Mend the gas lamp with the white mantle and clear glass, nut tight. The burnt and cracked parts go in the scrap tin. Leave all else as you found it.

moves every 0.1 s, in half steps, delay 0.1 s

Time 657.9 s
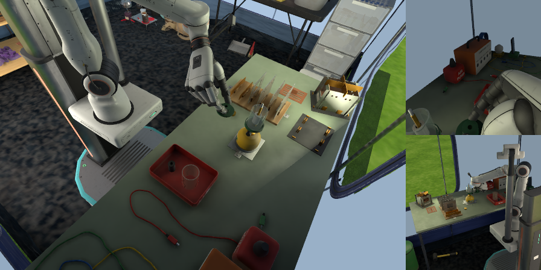C553 R529623378558578476462500408012t521544676i522591678m510564590r485560580l469559572e403547412

R553412482498490499500
R563424479498488499500
R568440479500486497500
R568462479500486497500
R557490480500488497500
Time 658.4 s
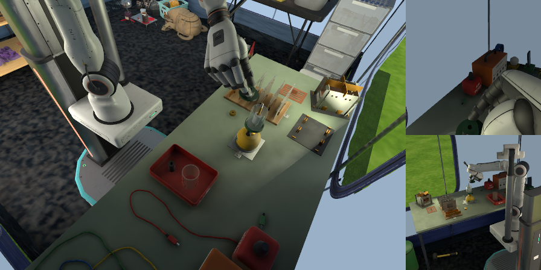C553 R546602374560578483472500404012t521544676i522591678m510564590r485560580l469559572e412546414

R541520486500492497500
R523534492500494497500
R508534496
R500524500
hold
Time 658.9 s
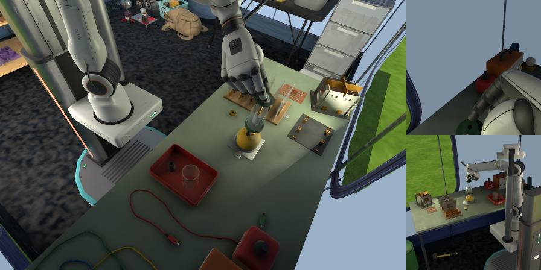C553 R554609372561578486478500402012t521544676i522591678m510564590r485560580l469559572e417546414

hold
hold
R499504502
R502510504
R500516503
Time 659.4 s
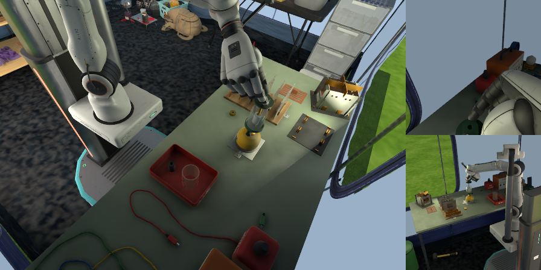C553 R555610372561578486478500402012t521544676i522591678m510564590r485560580l469559572e417546414

R499518502
R497520500
R498522499
R498522499
R498520499
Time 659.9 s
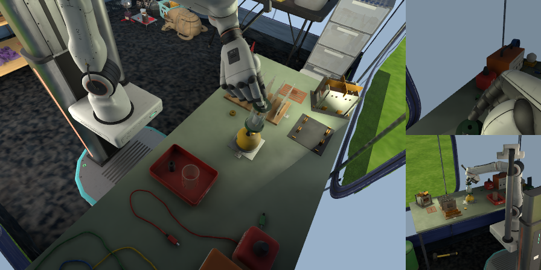C553 R555615373561578486478500402012t521544676i522591678m510564590r485560580l469559572e419546414

R497518500
R498514499
R498506499
hold
hold
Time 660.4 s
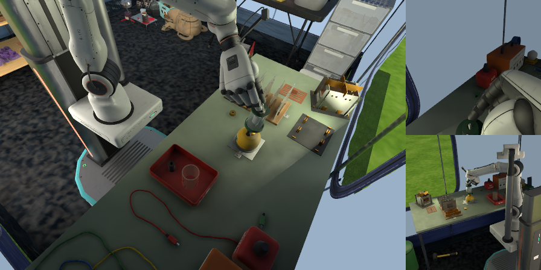C553 R555619373561578486478500402012t521544676i522591678m510564590r485560580l469559572e419546414

hold
Rt501509498i501489497r500501499
Rt500503499i500496499r500501500
R497498500t500499500i500501500r500499500
Rt500499500i500501500r500499500
Rt500499500i500502500
Rt500498500i500502500
Rt500494500i500505500m500499502r500500502l500499502
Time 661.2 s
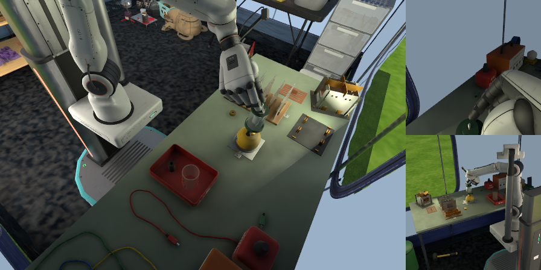C553 R555619373561578486478500403016t521542676i522594678m510564590r486559580l469559572e419546414

Rt500493500i500505500m500499507r500499505
Rm499499508l500499506
Rm499500509r500498509l502496506
Rt500499501m499499508r500499507l501498507
R497498498m500499505r500499506l501499506
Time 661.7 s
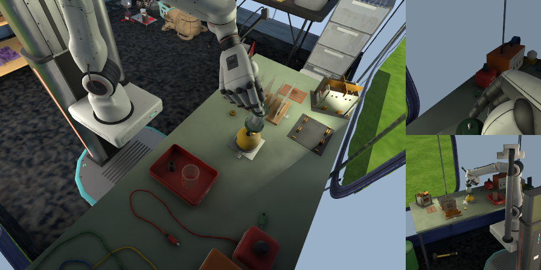C553 R555619373561578486478500402025t521535676i522599678m509562601r486557590l470555580e419546414

Rm500500503
R496496499m500501502r500500503
R496494499m500501502
R492488501
R486482502l500500501
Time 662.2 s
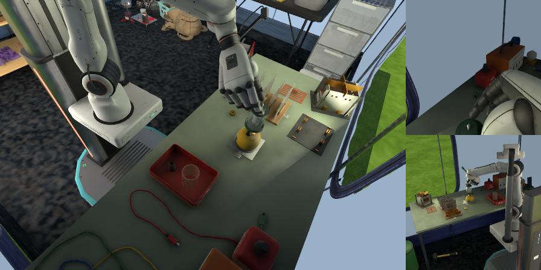C553 R554617373561578486478500403025t521535677i522599678m509562605r486557594l470556584e418546414

R476468505
R471460506
R474462505
R483476502l501500500
R492488501
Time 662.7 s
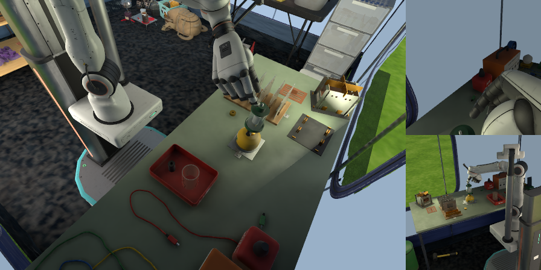C553 R548609374561578486478500402025t521535677i522599678m509562605r486557594l470556585e411546414

hold
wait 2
Rt500498500i500502501m500500502
Rt500488502i501514503m499501513
Rt500471502i502529502m498518547
Rt501463500i506538499m497557566
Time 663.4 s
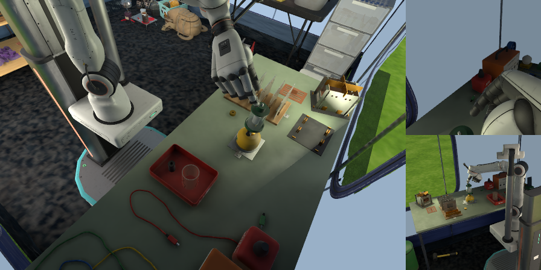C553 R548609374561578486478500402049t521520679i523616681m508564627r486557594l470556585e410546414

Rt501465496i510531496m500574552
Rt500478496i509518496m502558520
Ri505507498m503534502
Rt500497499
hold
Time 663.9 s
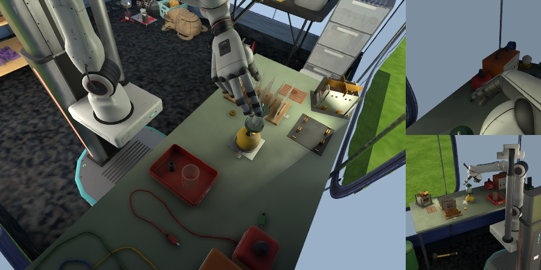C553 R548609374561578486478500402136t521485675i533647678m509648678r486557594l470556585e410546414

R494494501t500505502i500494501m500491500
R488486503500498500500t500510502i500488501m500488500
R482480511499494504500t500515501m500489500
R476480519501488508500t500511500i501495498m500489500
R477486528502480514500i501494499m500488500
